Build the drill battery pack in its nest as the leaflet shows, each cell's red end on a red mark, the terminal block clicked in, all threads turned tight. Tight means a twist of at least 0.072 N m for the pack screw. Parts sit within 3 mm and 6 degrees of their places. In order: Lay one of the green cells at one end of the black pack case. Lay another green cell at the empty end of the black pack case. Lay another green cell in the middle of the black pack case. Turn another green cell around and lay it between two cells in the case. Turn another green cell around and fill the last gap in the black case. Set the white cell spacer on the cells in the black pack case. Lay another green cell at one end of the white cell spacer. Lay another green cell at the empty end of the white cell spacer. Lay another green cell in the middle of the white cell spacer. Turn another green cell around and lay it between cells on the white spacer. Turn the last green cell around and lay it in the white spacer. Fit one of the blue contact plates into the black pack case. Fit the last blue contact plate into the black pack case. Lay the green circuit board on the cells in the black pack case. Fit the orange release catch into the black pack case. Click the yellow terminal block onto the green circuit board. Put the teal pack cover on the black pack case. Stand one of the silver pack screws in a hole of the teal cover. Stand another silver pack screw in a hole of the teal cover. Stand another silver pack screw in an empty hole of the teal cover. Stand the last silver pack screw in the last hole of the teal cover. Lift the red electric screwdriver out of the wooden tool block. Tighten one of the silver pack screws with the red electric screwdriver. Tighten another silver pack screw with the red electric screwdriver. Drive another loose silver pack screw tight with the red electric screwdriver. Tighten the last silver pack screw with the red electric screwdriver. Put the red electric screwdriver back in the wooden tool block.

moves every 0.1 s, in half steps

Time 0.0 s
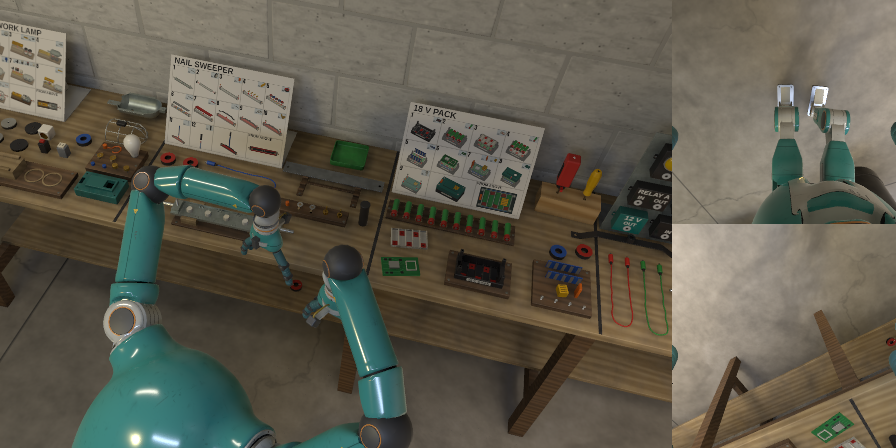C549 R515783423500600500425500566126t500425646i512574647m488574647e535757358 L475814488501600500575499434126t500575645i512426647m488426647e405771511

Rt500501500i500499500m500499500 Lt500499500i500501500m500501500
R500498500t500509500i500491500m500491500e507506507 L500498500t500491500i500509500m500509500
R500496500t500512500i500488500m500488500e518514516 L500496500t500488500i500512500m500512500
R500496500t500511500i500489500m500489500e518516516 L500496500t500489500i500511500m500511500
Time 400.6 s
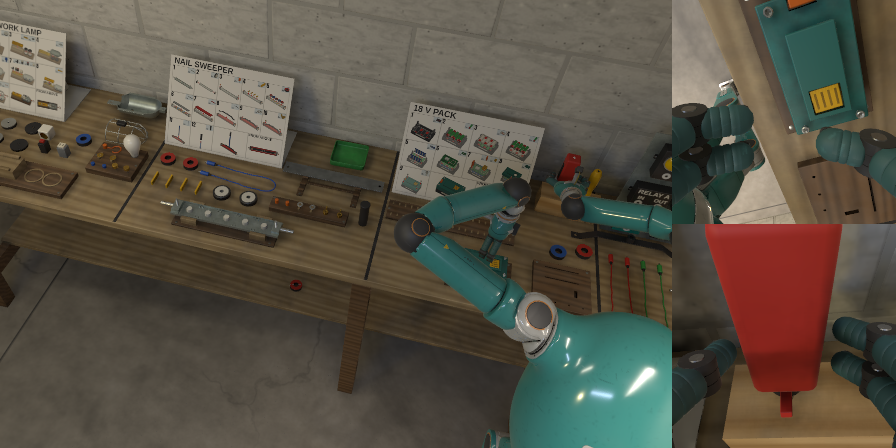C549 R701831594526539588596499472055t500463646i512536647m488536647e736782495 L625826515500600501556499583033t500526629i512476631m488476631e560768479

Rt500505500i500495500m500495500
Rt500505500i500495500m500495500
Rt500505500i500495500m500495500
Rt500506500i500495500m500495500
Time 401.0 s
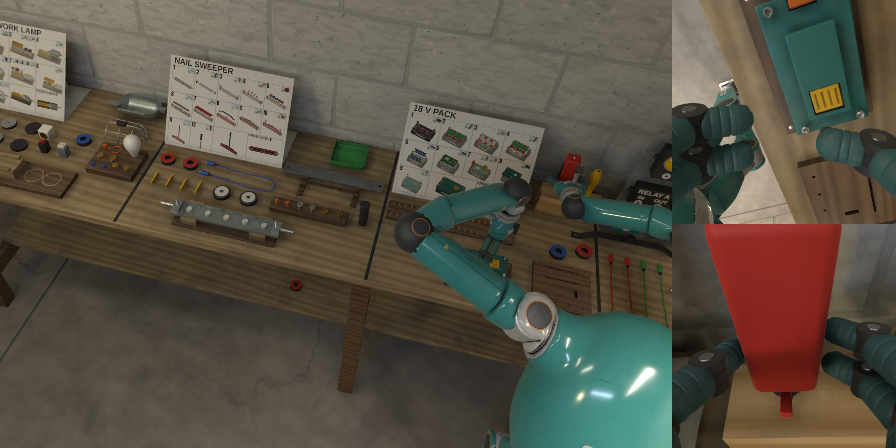C549 R701831594526539588596499472045t500468646i512531647m488531647e736782495 L625826515500600501556499583033t500526629i512476631m488476631e560768479

Rt500506500i500495500m500495500
Rt500506500i500494500m500495500
Rt500501500i500499500m500499500
Rt500516495i500488497m500489497
Rt500530487i500477492m500477492
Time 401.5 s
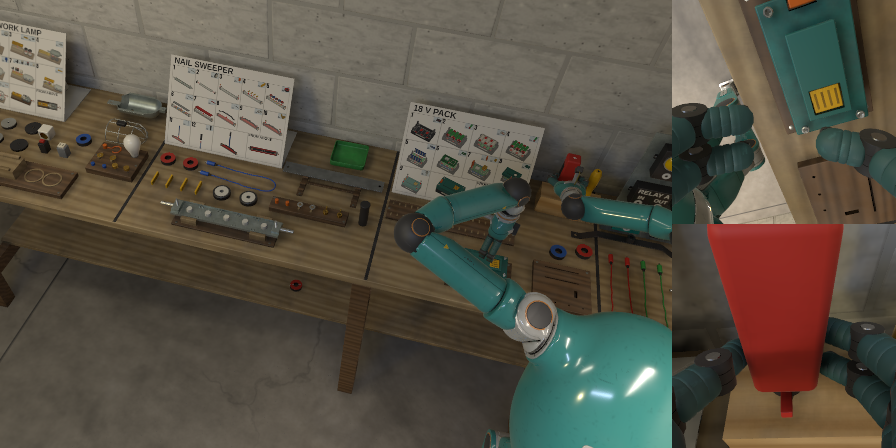C549 R701831594526539588596499472037t500473646i512527647m488527647e736782495 L625826515500600501556499583033t500526629i512476631m488476631e560768479

Rt500540479i500468487m500469488
Rm500469488
Ri500468487m500468487
hold
Ri500467487
hold
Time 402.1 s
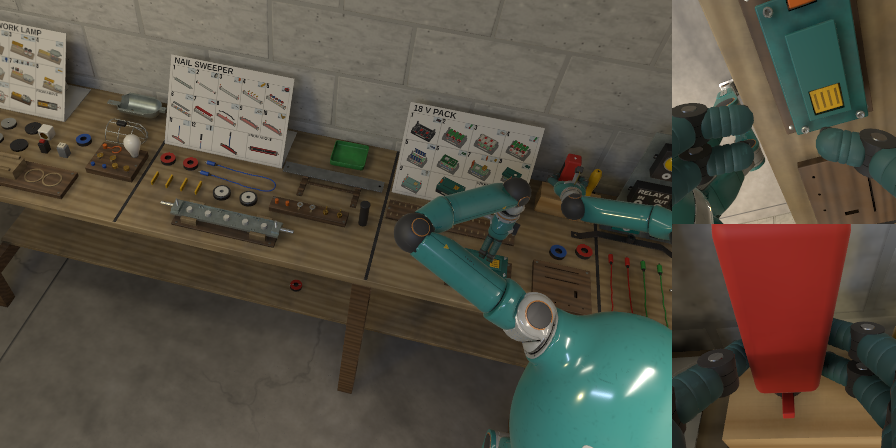C549 R701831594526539588596499472035t500475645i512527647m488527646e736782495 L625826515500600501556499583033t500526629i512476631m488476631e560768479

R500498500 L497500500
R500488500 L490500502
R500472500 L480500504
R500444500 L476500505
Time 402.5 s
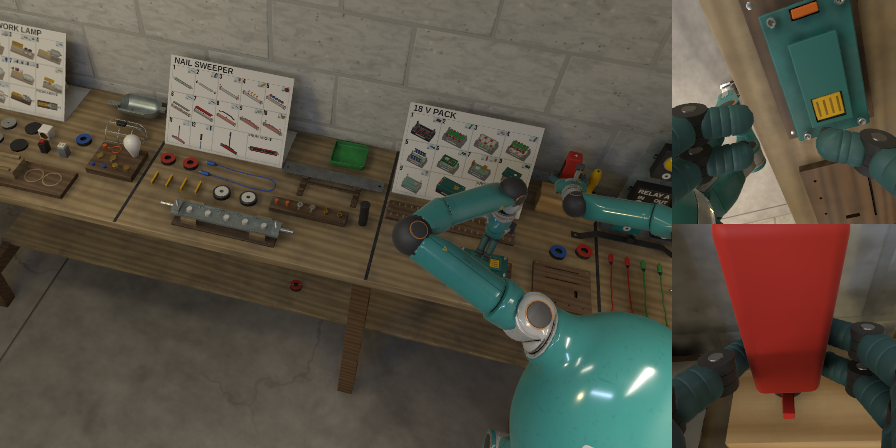C549 R701827595526539588596499472035t500475645i512527647m488527646e736780495 L622826516500600501556499583033t500526629i512476631m488476631e558769478

R500424500 L478500504
R500416500 L487500502
R500422500
R500440500 L500500500
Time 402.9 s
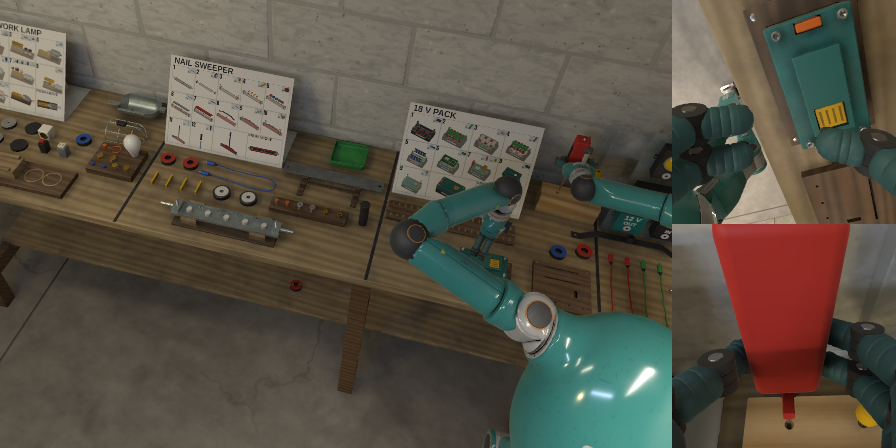C549 R701810594526539588596499472035t500475645i512527647m488527646e737772493 L620826516500600501556499583033t500526629i512476631m488476631e557770476

R500460500
R500482500
R500492500
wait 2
B498501500
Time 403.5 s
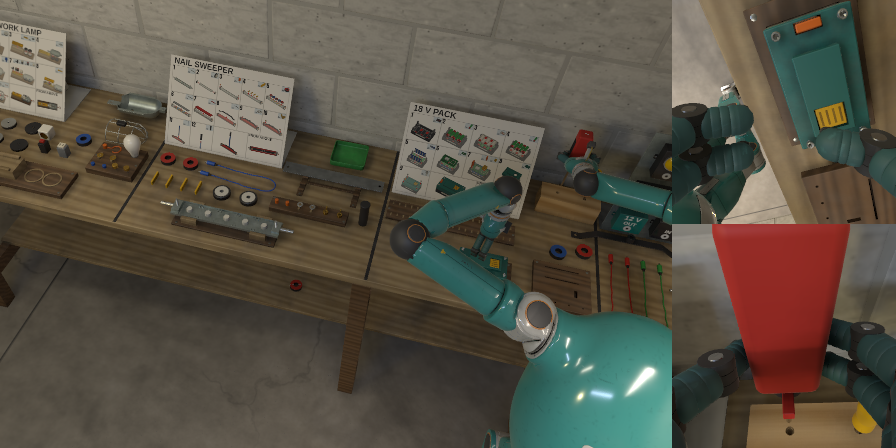C549 R701807594526539588596500472035t500475645i512527647m488527646e738769492 L620826516500600501556499583033t500526629i512476631m488476631e557770476

B494505500
B487510500
B480515500
B474520500
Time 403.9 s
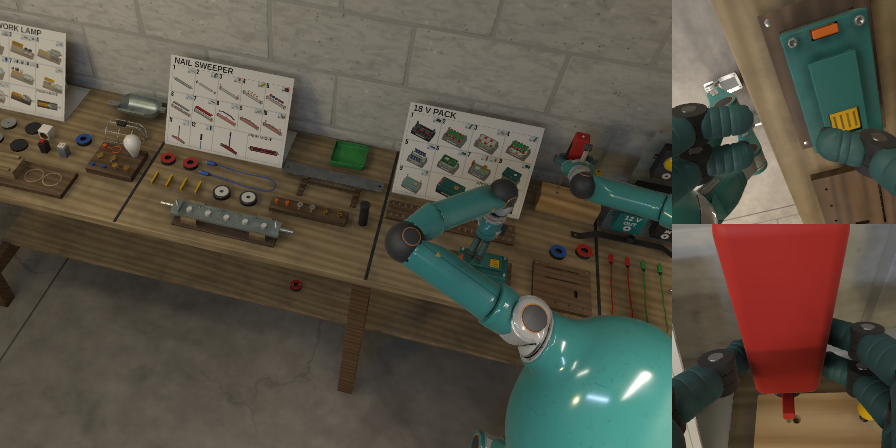C549 R696807591526539588596500472035t500475645i512527647m488527646e733769488 L616826513500600501556499583033t500526629i512476631m488476631e552770472

B468524500
B463528500
B459531500
B456533501
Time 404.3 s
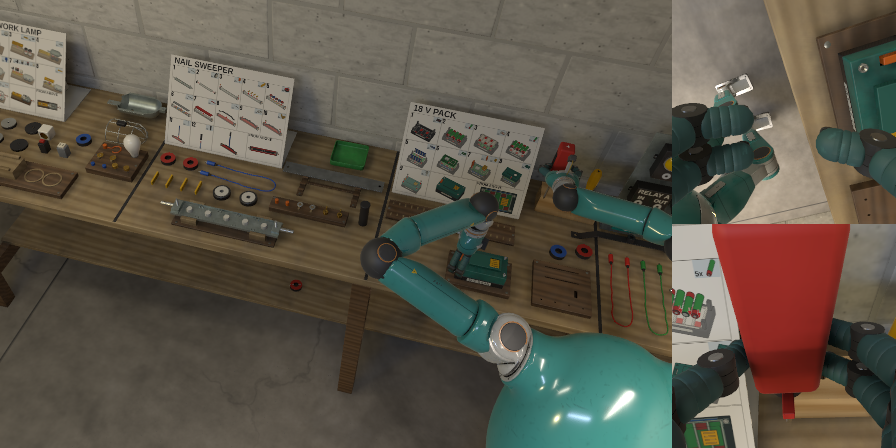C549 R683807580526539588596500472035t500475645i512527647m488527646e718769476 L603826502500600501556499583033t500526629i512476631m488476631e537770459

B453535501
B451536500
B451537500
B452536500
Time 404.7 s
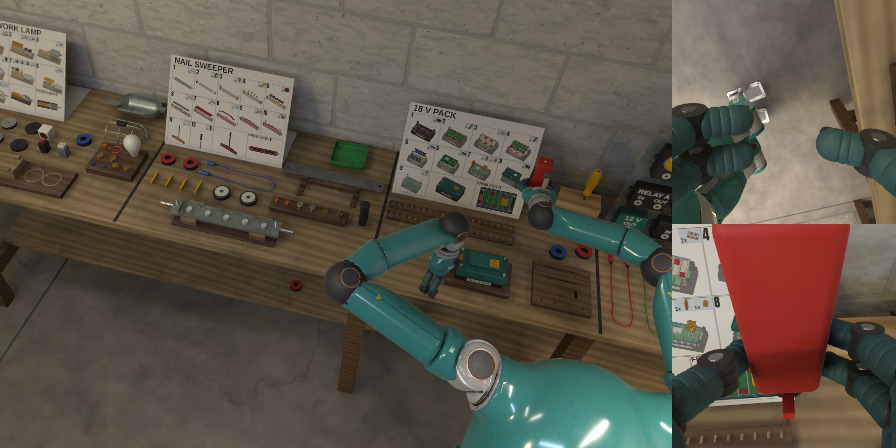C549 R660807561526539588596499472035t500475645i512527647m488527646e698769459 L580826483500600501556499583033t500526629i512476631m488476631e517770442

B453535500
B455533500
B458532500
B462529500
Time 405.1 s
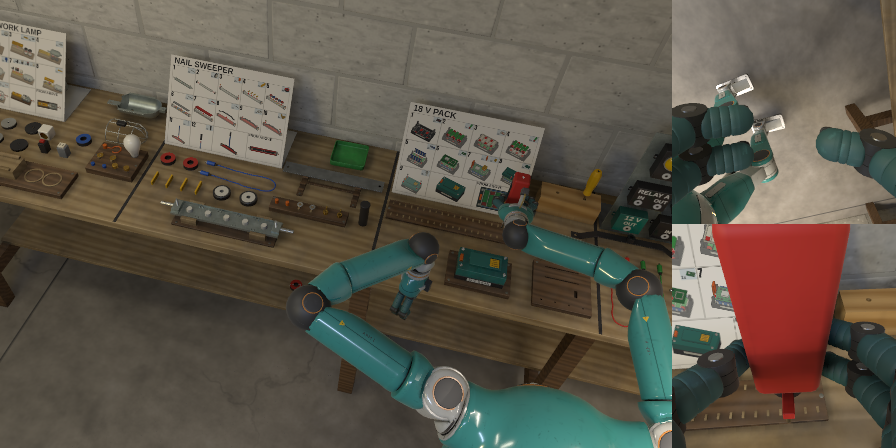C549 R644807547526539588596499472035t500475645i512527647m488527646e679769443 L563826469500600501556499583033t500526629i512476631m488476631e498770426

B468524500
B473520501
B479515500
B485511500
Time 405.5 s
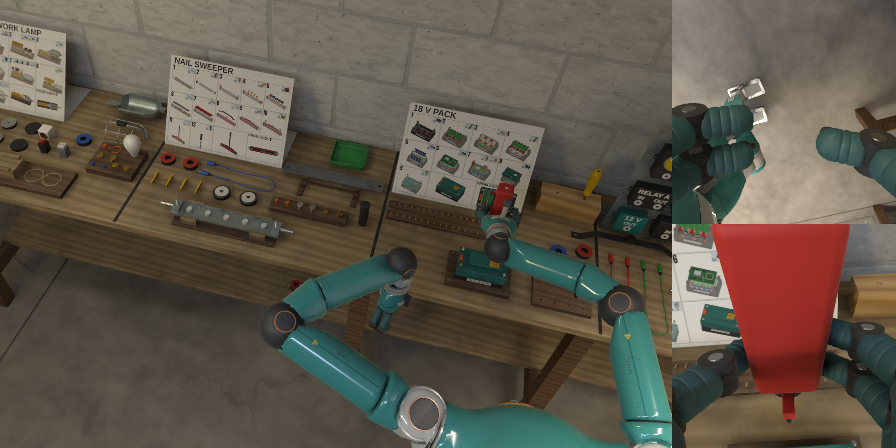C549 R630807535526539588596499472035t500475645i512527647m488527646e667769433 L549826457500600501556499583033t500526629i512476631m488476631e487770416

B493506500
hold
hold
R504500501t500537481i500467486
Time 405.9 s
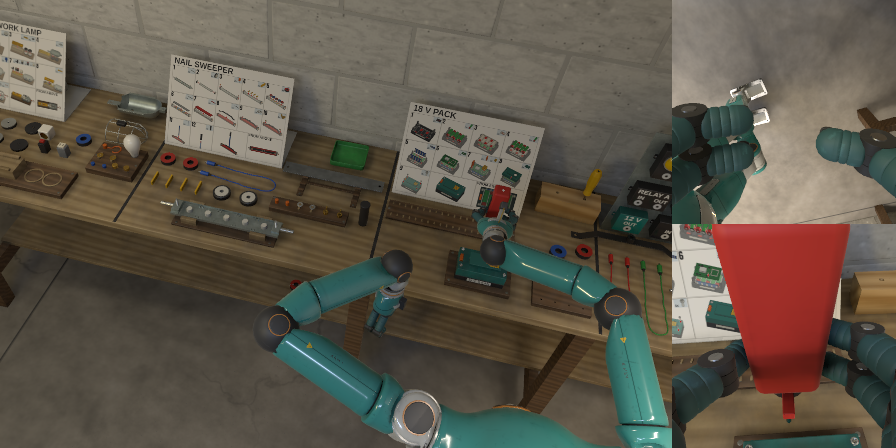C549 R628807534526539588596499472035t500475645i512527647m488527646e665769432 L547826456500600501556499583033t500526629i512476631m488476631e485770415

hold
hold
hold
hold
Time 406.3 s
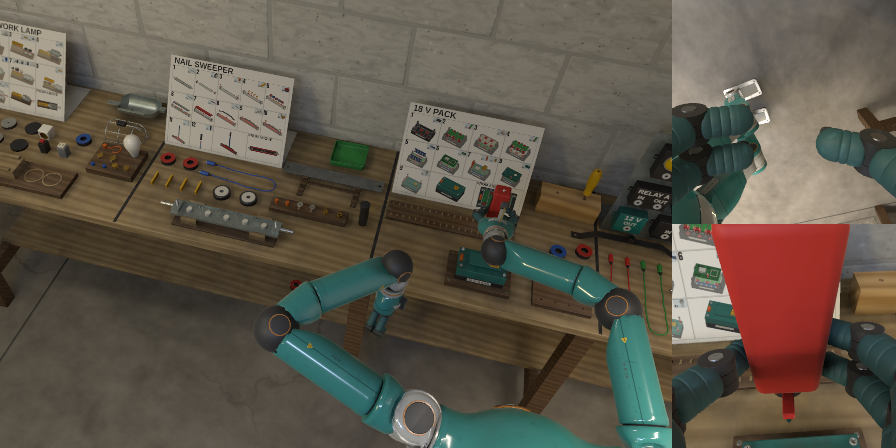C549 R628807534526539588596499472035t500475645i512527647m488527646e665769432 L548826456500600501556499583033t500526629i512476631m488476631e485770415

hold
hold
R491498492
R481500480499498501500
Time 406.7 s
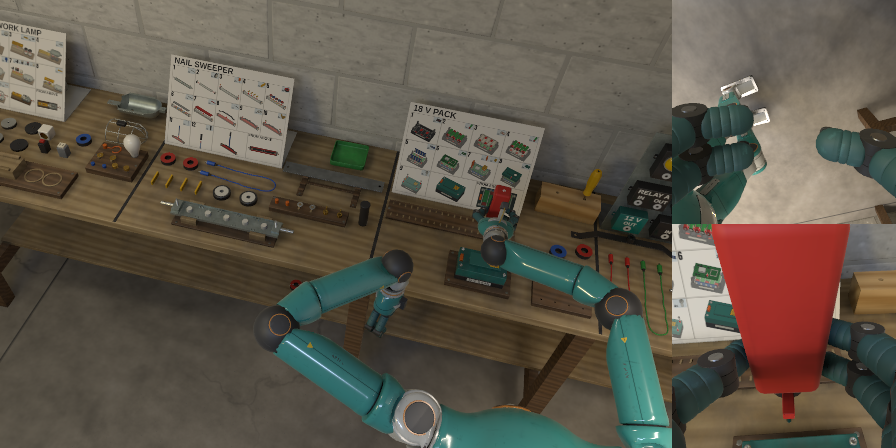C549 R628807533526539588596499472035t500475645i512527647m488527646e665769432 L548826456500600501556499583033t500526629i512476631m488476631e485770415

R463502463497498500500
R450504451496498502500
R440504444496496502500
R444502446496498502500
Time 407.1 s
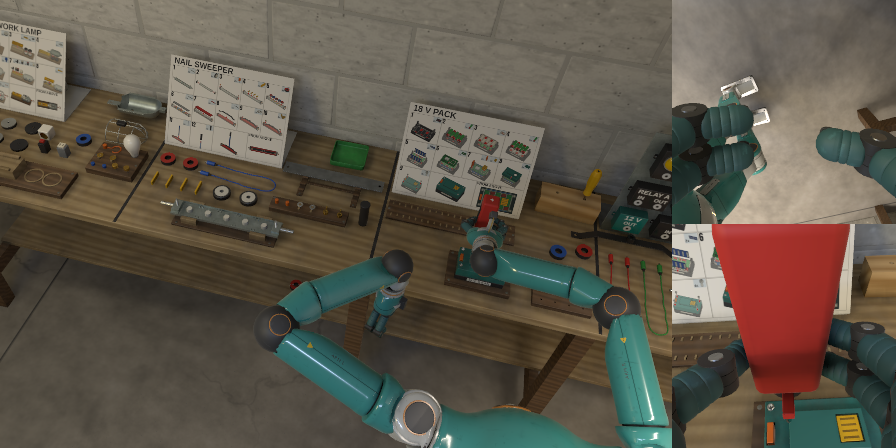C549 R617808524524542588597500474035t500475645i512527647m488527646e662766431 L548826456500600501556499583033t500526629i512476631m488476631e485770415

R459504459496498502500
R475502474
R491500489
hold
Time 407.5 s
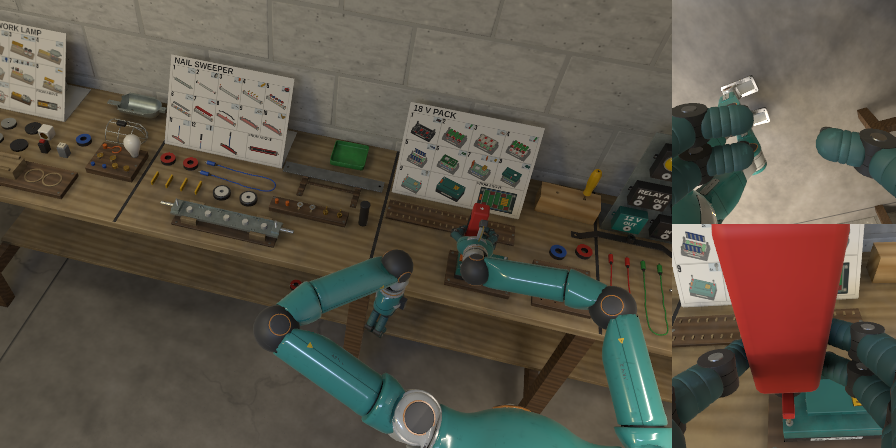C549 R611809518523543587597500475035t500475645i512527647m488527646e660765430 L548826456500600501556499583033t500526629i512476631m488476631e485770415

R499498499
hold
hold
hold
R499504501507500495500
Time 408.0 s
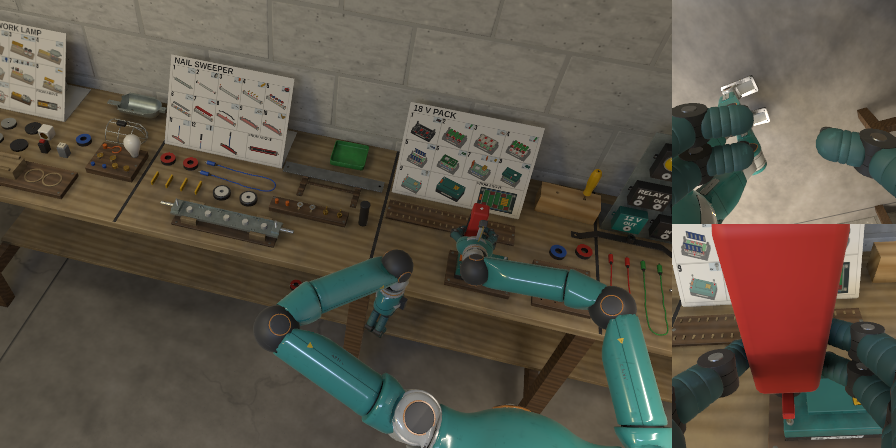C549 R611809518523543587597500475035t500475645i512527647m488527646e660765430 L548826456500600501556499583033t500526629i512476631m488476631e485770415

R497506503510500493500
R496506502508500494500
hold
R501498499
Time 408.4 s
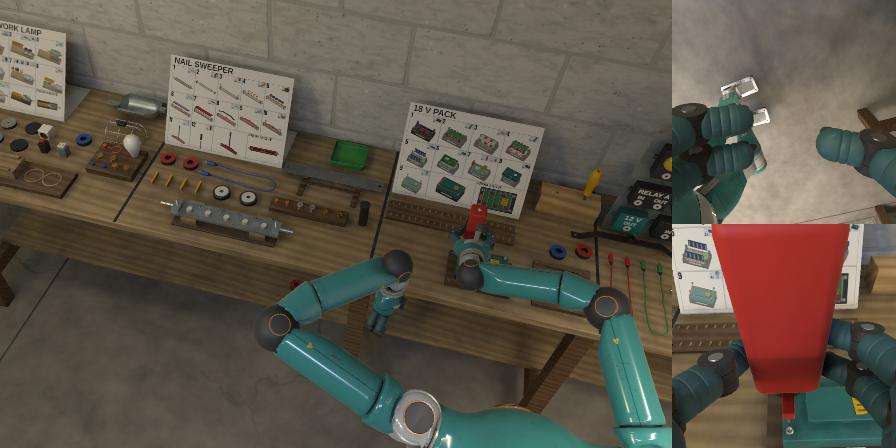C549 R610810518524538589597498475035t500475645i512527647m488527646e658766430 L548826456500600501556499583033t500526629i512476631m488476631e485770415

hold
hold
hold
R498508493
R498518490
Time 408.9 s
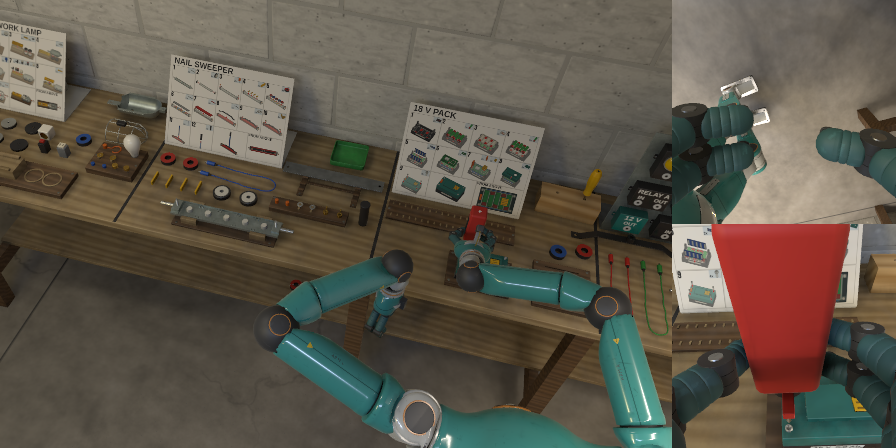C549 R610811517524538589597498475035t500475645i512527647m488527646e658766430 L548826456500600501556499583033t500526629i512476631m488476631e485770415

R500518494
R500512500
R499508501t500536482
R499506501
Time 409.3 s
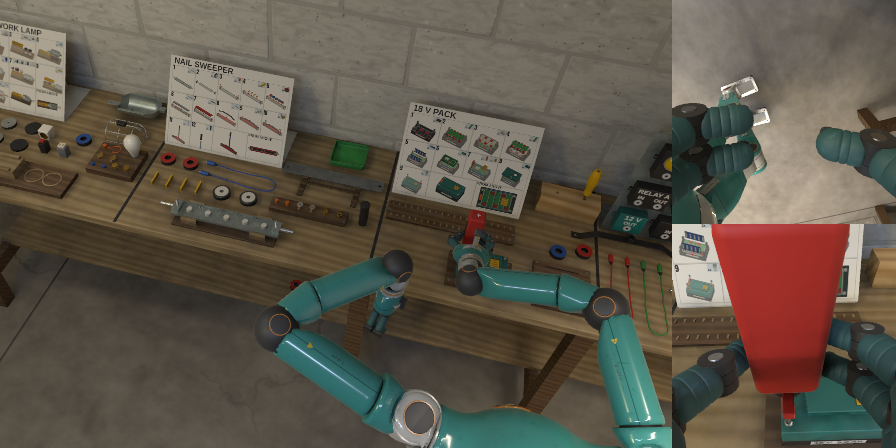C549 R610814517524538589597498475035t500475645i512527647m488527646e658768431 L548826456500600501556499583033t500526629i512476631m488476631e485770415

R500506500
R501510499
R500510500
R500510500
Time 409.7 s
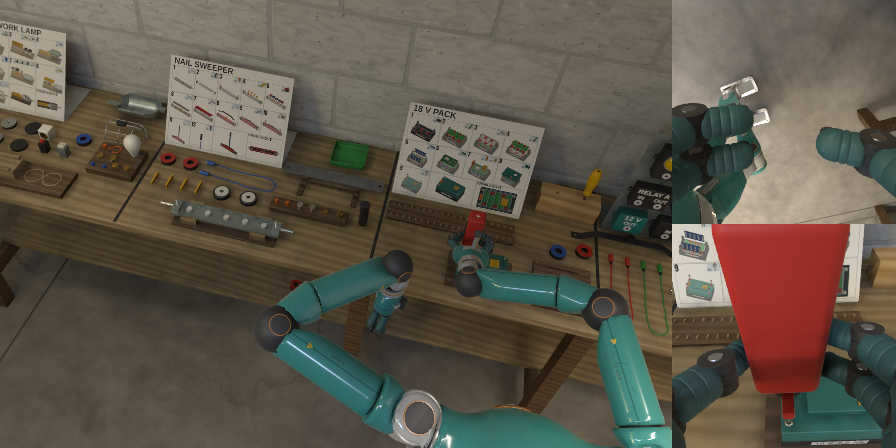C549 R610815518524537590597498475035t500475645i512527647m488527646e658769431 L548826456500600501556499583033t500526629i512476631m488476631e485770415

hold
hold
hold
R500510500
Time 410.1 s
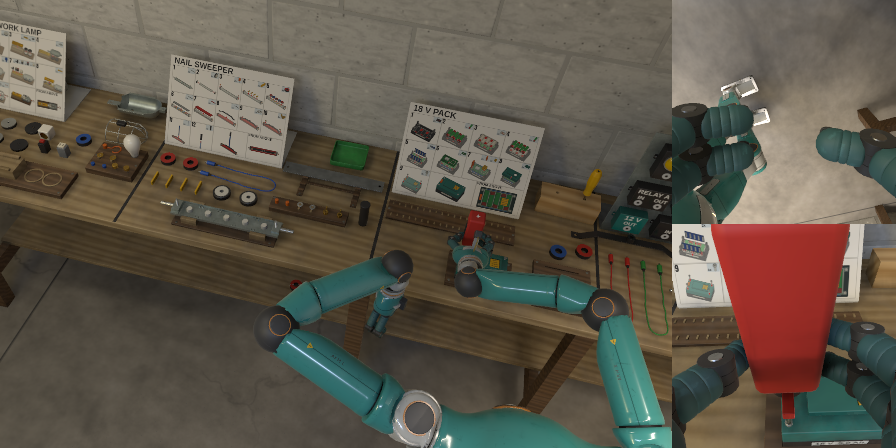C549 R610815517524537590597498475035t500475645i512527647m488527646e657769431 L548826456500600501556499583033t500526629i512476631m488476631e485770415

R500512500
hold
hold
hold
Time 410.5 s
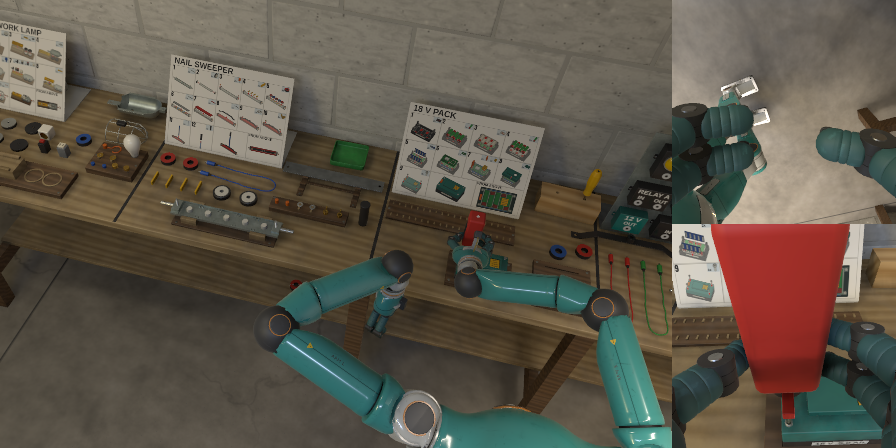C549 R610815517524537590597498475035t500475645i512527647m488527646e657769431 L548826456500600501556499583033t500526629i512476631m488476631e485770415

hold
R500512500
hold
hold
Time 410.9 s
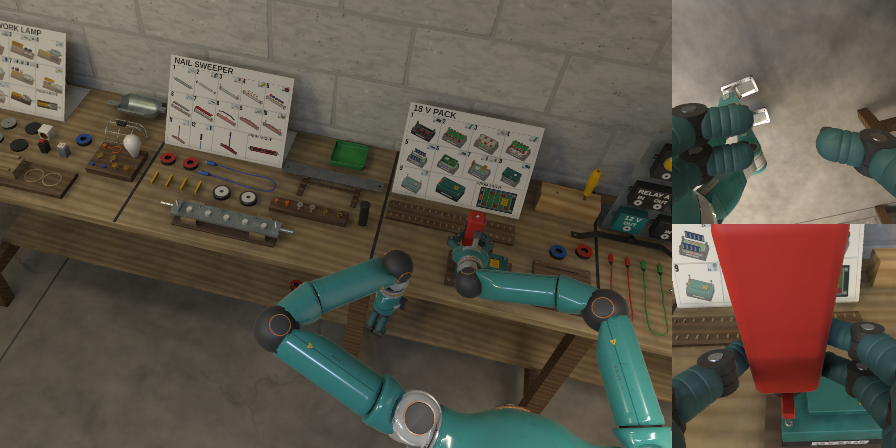C549 R610815517524537590597498475035t500475645i512527647m488527646e657769431 L548826456500600501556499583033t500526629i512476631m488476631e485770415

hold
R500512500
hold
hold
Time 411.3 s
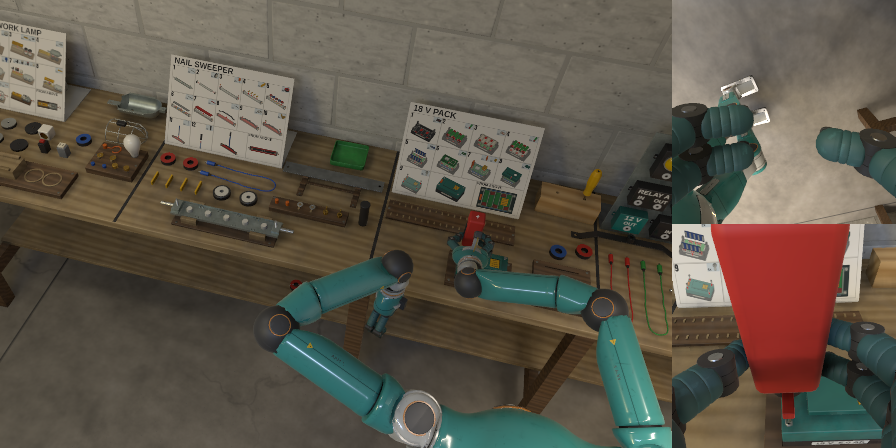C549 R610815517524537590597498475035t500475645i512527647m488527646e657769431 L548826456500600501556499583033t500526629i512476631m488476631e485770415

R500512500
hold
hold
R500512500
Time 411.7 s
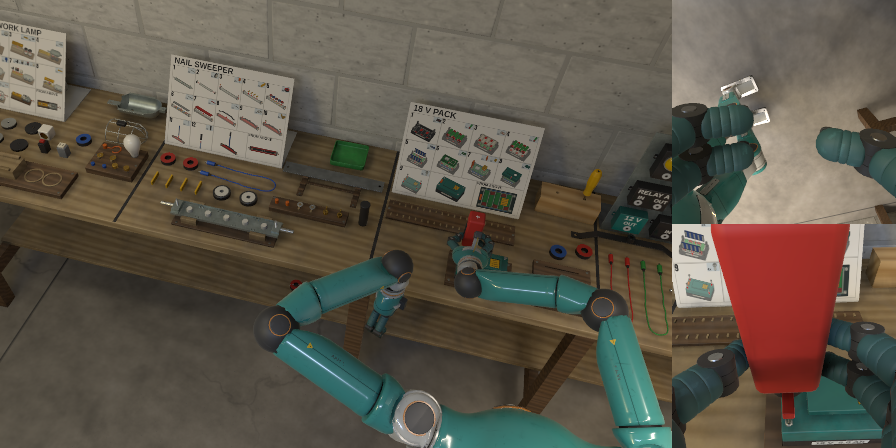C549 R610815517524537590597498475035t500475645i512527647m488527646e657769431 L548826456500600501556499583033t500526629i512476631m488476631e485770415

hold
hold
hold
R500512500
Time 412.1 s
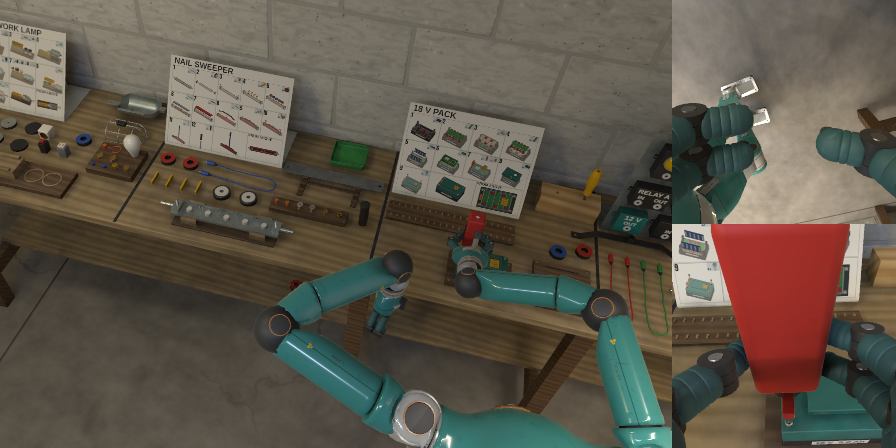C549 R610815517524537590597498475035t500475645i512527647m488527646e657769431 L548826456500600501556499583033t500526629i512476631m488476631e485770415

hold
hold
hold
R500512500
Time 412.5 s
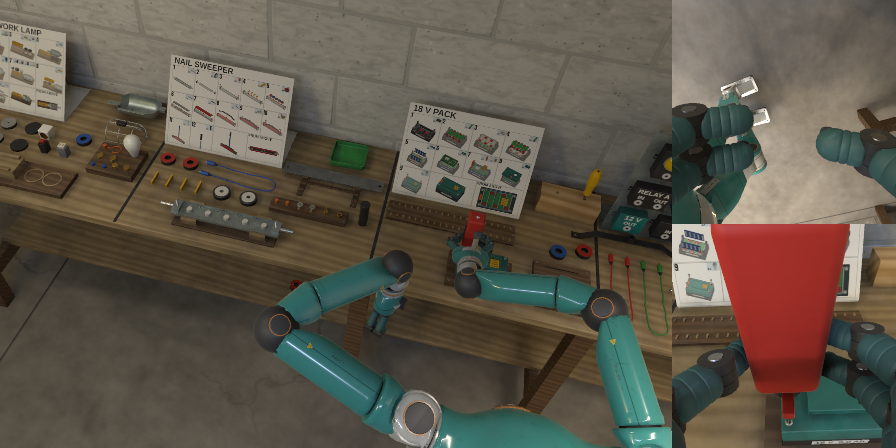C549 R610815517524537590597498475035t500475645i512527647m488527646e657769431 L548826456500600501556499583033t500526629i512476631m488476631e485770415

hold
hold
hold
R500512500
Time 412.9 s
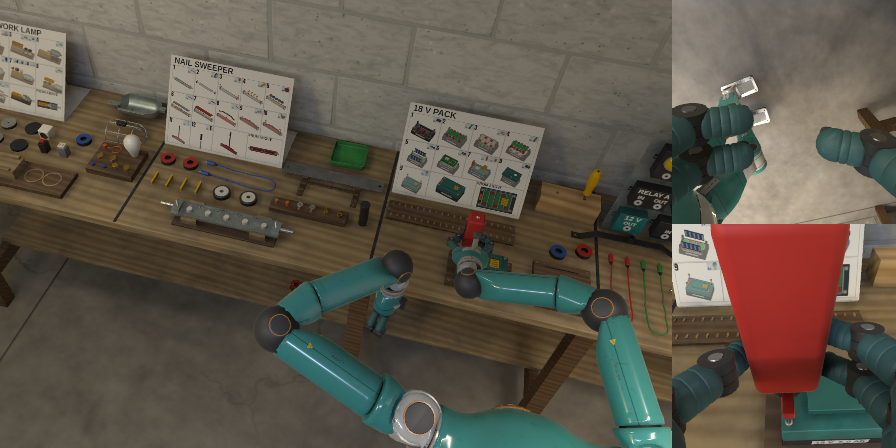C549 R610816517524537590597498475035t500475645i512527647m488527646e657769431 L548826456500600501556499583033t500526629i512476631m488476631e485770415

hold
hold
hold
hold
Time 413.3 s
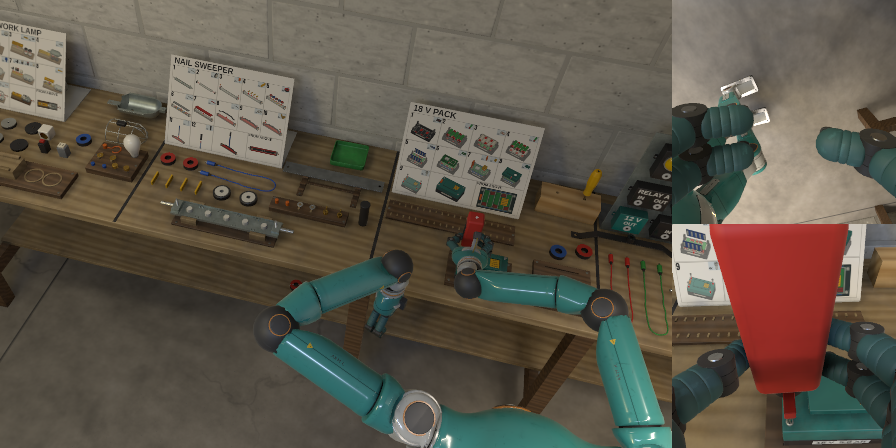C549 R610816517524537590597498475035t500475645i512527647m488527646e657769431 L548826456500600501556499583033t500526629i512476631m488476631e485770415

R503512500
Rt500536483i500467485m500467486
hold
hold
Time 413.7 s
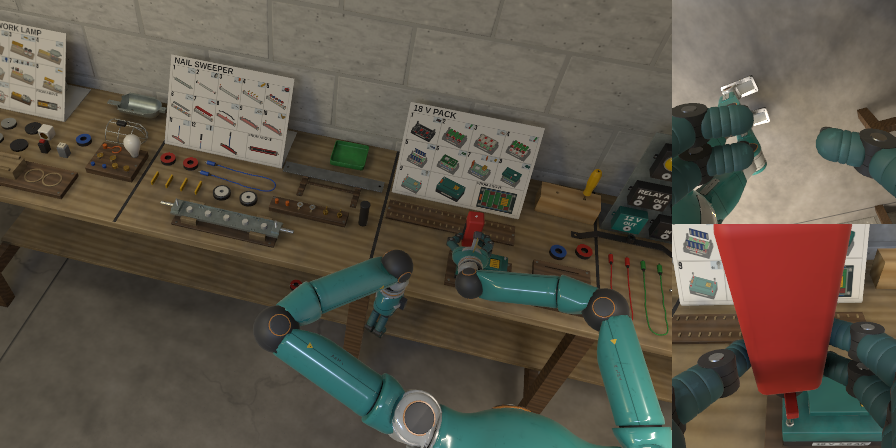C549 R610816518523537590597497477035t500475644i512527647m488528647e658769431 L548826456500600501556499583033t500526629i512476631m488476631e485770415

hold
hold
hold
hold
hold
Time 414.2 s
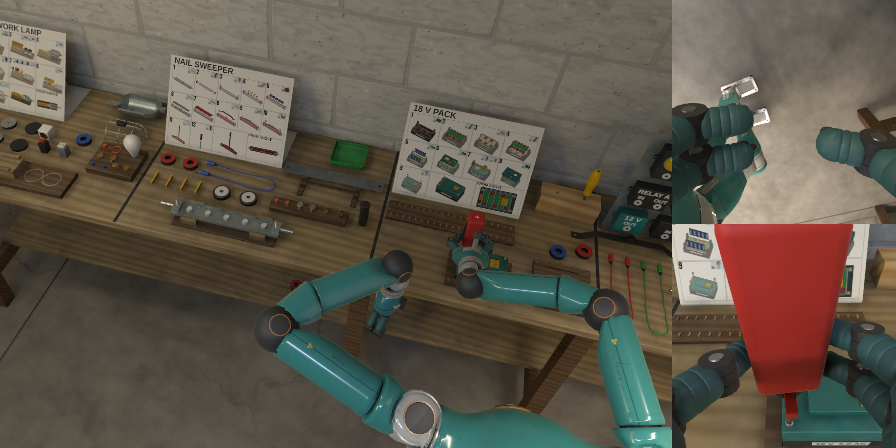C549 R610816518523537590597497477035t500475644i512527647m488528647e658769431 L548826456500600501556499583033t500526629i512476631m488476631e485770415

Rt500534484i500466485m500466485
hold
hold
hold
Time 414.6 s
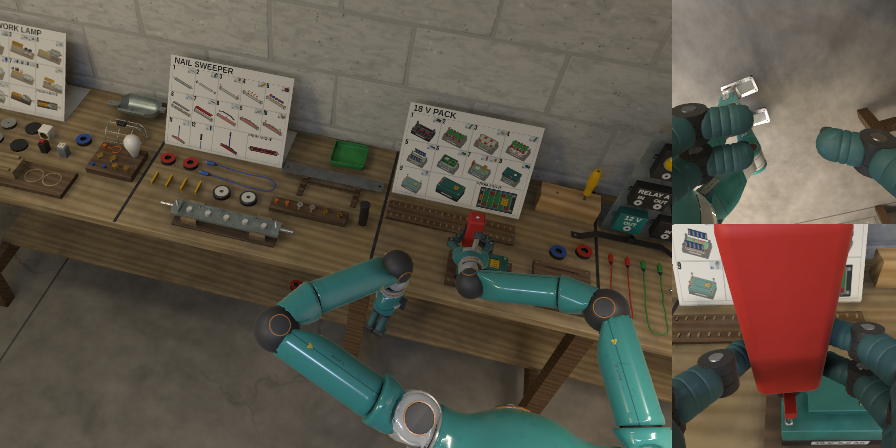C549 R610816517523537590597497476035t500475644i512527647m488527647e658769431 L548826456500600501556499583033t500526629i512476631m488476631e485770415

hold
R500504500
R500498500
R501496501499500501500
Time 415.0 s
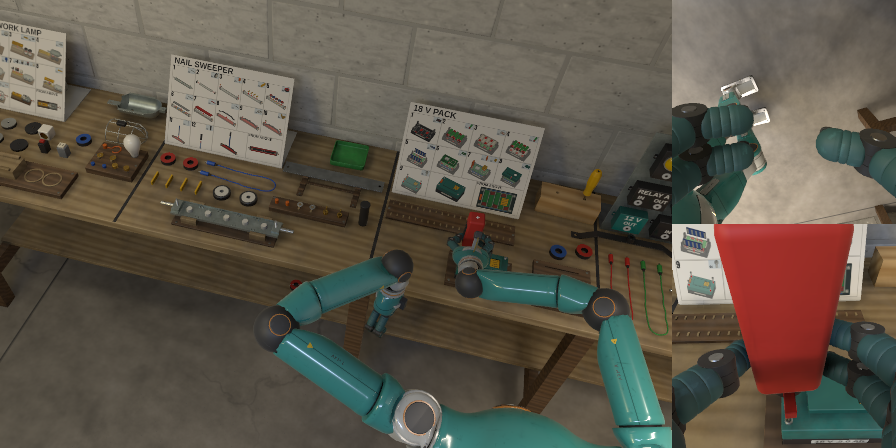C549 R610815517523538590597497476035t500475644i512527647m488527647e658769431 L548826456500600501556499583033t500526629i512476631m488476631e485770415

R503494500499496501500
R501494499500494500500
R501492499500494500500
R501492499501492501500
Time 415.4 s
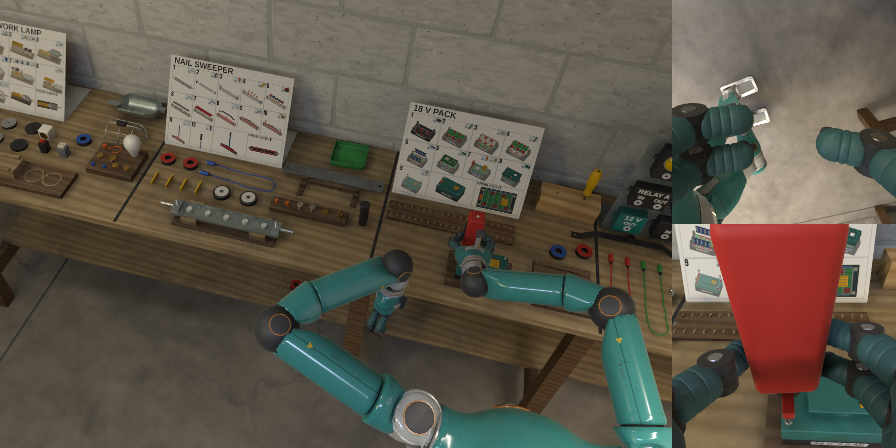C549 R611815518519538590598498480035t500475645i512527646m488527646e661768431 L548826456500600501556499583033t500526629i512476631m488476631e485770415

R503496497500490500500
R504500498500490500500
R501498499500490500500
R501498499500490500500
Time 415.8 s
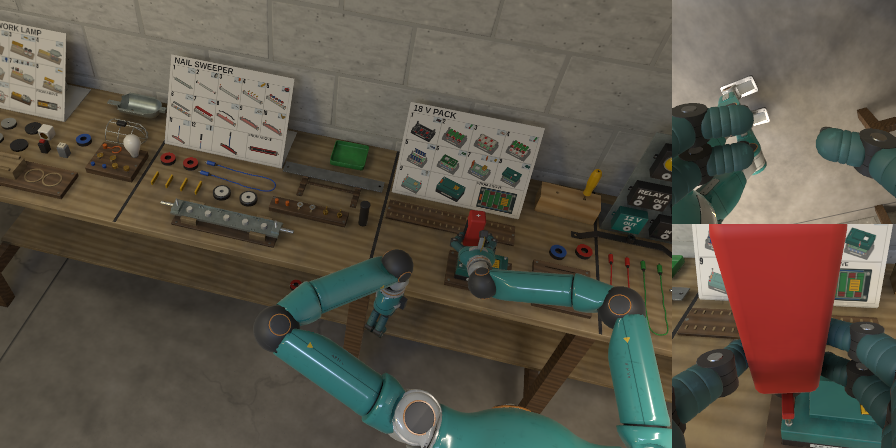C549 R611814517511538592599498489035t500474645i512527646m488526646e665766431 L548826456500600501556499583033t500526629i512476631m488476631e485770415

R501498499500490500500
R503496500500492500500
R503494500
Re497492497
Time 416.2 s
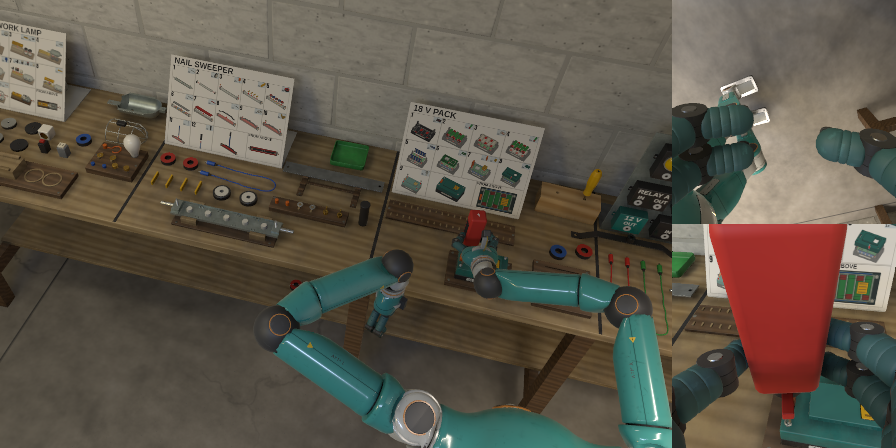C549 R611814517507538592600498493035t500474645i512527646m488526646e668766430 L548826456500600501556499583033t500526629i512476631m488476631e485770415

hold
hold
hold
R500492511500504500500
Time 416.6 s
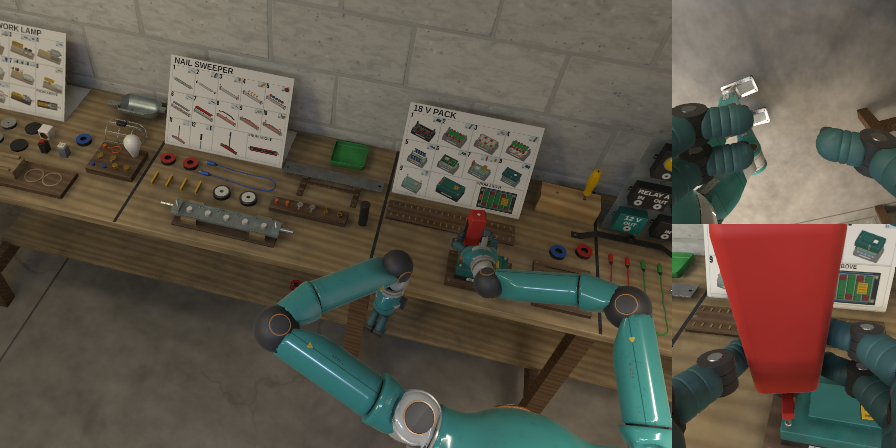C549 R611813517507538592600498493035t500474645i512527646m488526646e668765430 L548826456500600501556499583033t500526629i512476631m488476631e485770415

R503486527499508501500
R505482551499518501500
R510484569499524499500
R508488562499522499500
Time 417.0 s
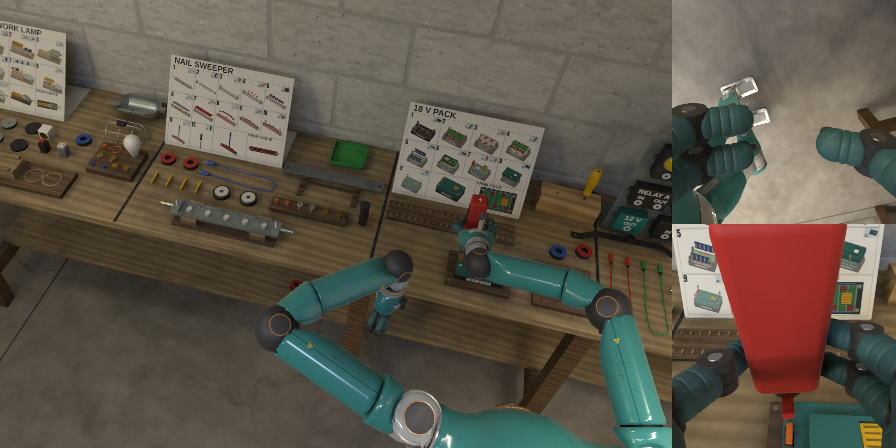C549 R613810529520539590598498479035t500474645i512527646m488526646e660769431 L548826456500600501556499583033t500526629i512476631m488476631e485770415

R506492541499516501500
R502494518
hold
hold
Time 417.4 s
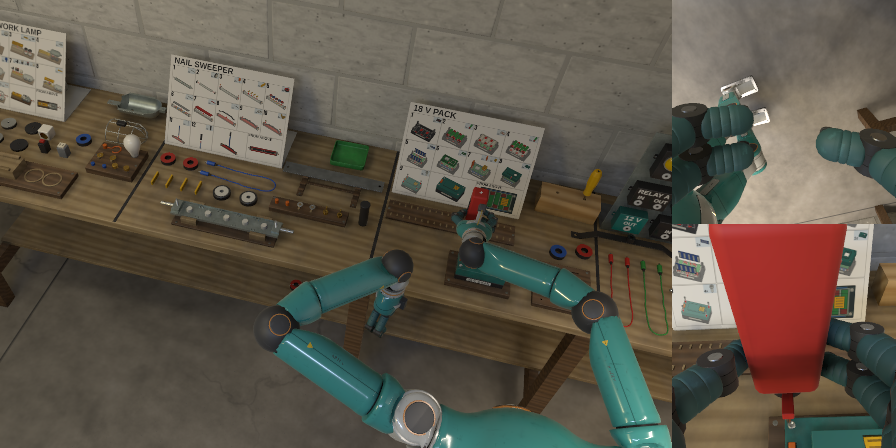C549 R614809533524540588597498475035t500474645i512527646m488526646e654773432 L548826456500600501556499583033t500526629i512476631m488476631e485770415

R500500500
hold
R501510499
R501518499
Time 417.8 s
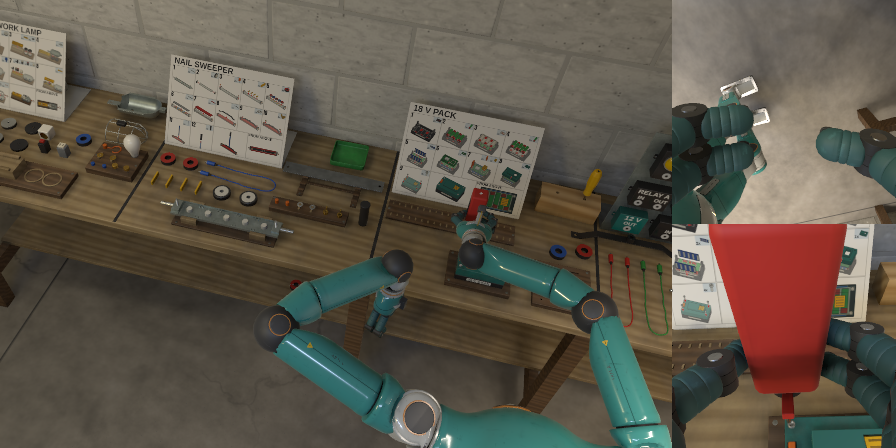C549 R614810533524540588597498475035t500474645i512527646m488526646e654773432 L548826456500600501556499583033t500526629i512476631m488476631e485770415

R503518500
R500510503
R500508503
R500508500
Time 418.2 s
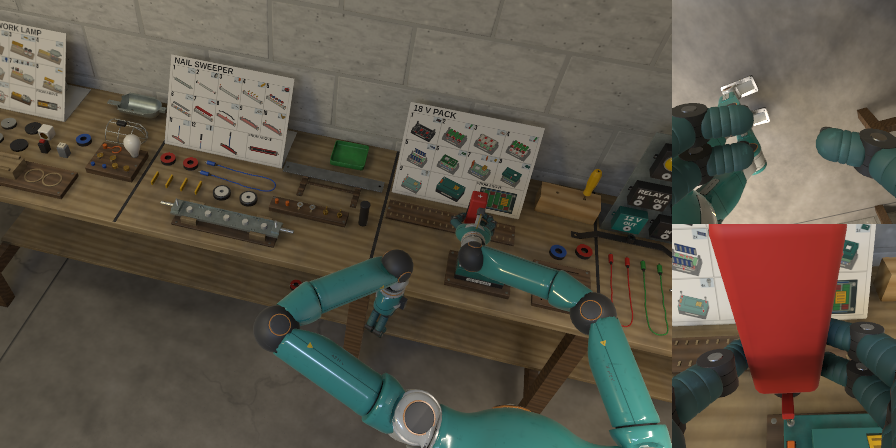C549 R614813533524540589597498475035t500474645i512527646m488526646e654775432 L548826456500600501556499583033t500526629i512476631m488476631e485770415

R501508499
R501508499
R500510500
R500512500
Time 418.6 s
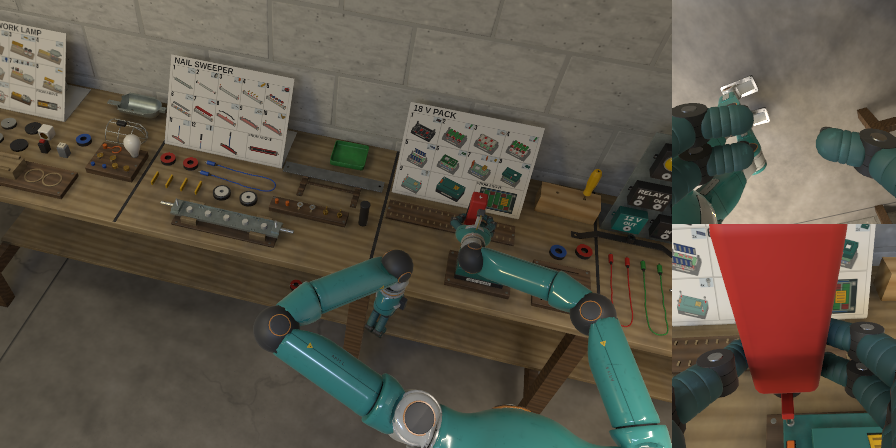C549 R614814533524539589597499474035t500474645i512527646m488526646e654775432 L548826456500600501556499583033t500526629i512476631m488476631e485770415

hold
R500512500
hold
hold
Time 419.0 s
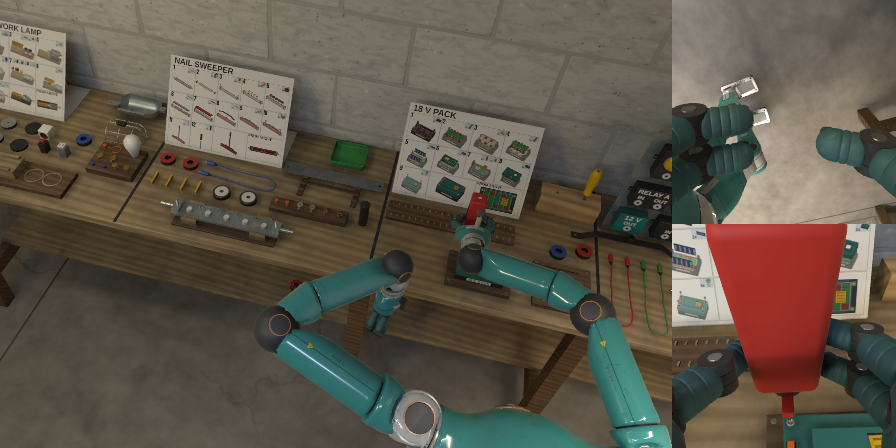C549 R614814533524539589597499474035t500474645i512526646m488526646e654776432 L548826456500600501556499583033t500526629i512476631m488476631e485770415

hold
hold
R497512500
hold
